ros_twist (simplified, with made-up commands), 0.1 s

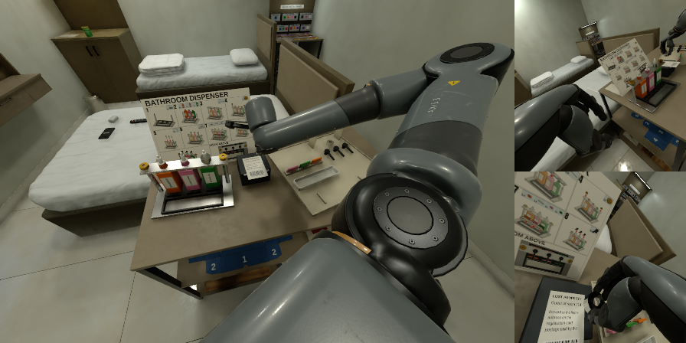R 497 -367 145, 0 0 -100, 65 -76 0, 25, tips 16 20 123, 25 63 124, 6 61 124, -13 42 58. L 616 355 304, -16 -30 -94, -68 72 -12, 12, tips 17 -26 124, 25 -67 125, 6 -44 75, -13 -40 66. Base. Head -38 48. Camera 112 -49 563, 53 -41 -74, -62 -79 0

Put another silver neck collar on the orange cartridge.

right_twist: {linear: {x: 0.088, y: 0.203, z: 0.129}, angular: {x: -0.03, y: -0.03, z: 0.86}}
right_gripper: {position: 0.010}
right_thumb: {thumb_x: 0.000, thumb_y: 0.000, thumb_z: 0.000}
right_index: {index_x: 0.000, index_y: 0.000, index_z: 0.000}
right_middle: {middle_x: 0.000, middle_y: 0.000, middle_z: 0.000}
right_ring: {ring_x: 0.000, ring_y: 0.000, ring_z: 0.000}
left_twist: {linear: {x: 0.000, y: 0.000, z: 0.000}, angular: {x: 0.00, y: 0.00, z: 0.00}}
left_gripper: {position: 0.012}
left_thumb: {thumb_x: 0.000, thumb_y: 0.000, thumb_z: 0.000}
left_index: {index_x: 0.000, index_y: 0.000, index_z: 0.000}
left_middle: {middle_x: 0.000, middle_y: 0.000, middle_z: 0.000}
left_ring: {ring_x: 0.000, ring_y: 0.000, ring_z: 0.000}
cmd_vel: {linear: {x: 0.000, y: 0.000}, angular: {z: 0.00}}
head: {pan: 0.00, tilt: 0.00}
